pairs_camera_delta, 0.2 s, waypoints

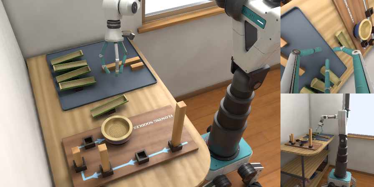R -115 -96 1277, -1 93 37, -71 26 -65, 48, tips 0 -31 199, 26 15 199, -26 16 199. Base. Camera 1726, 0 -70 -71

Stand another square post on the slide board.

position x=+6 y=-43 z=+56 rotation rx=+9.9 ry=-6.2 rz=+1.5 grip=-1 thumb thumb_x=+0 thumb_y=+0 thumb_z=+0 index index_x=-1 index_y=+0 index_z=-1 middle middle_x=+1 middle_y=+0 middle_z=-1 | base forward=+0 left=+0 turn_left=+0.0
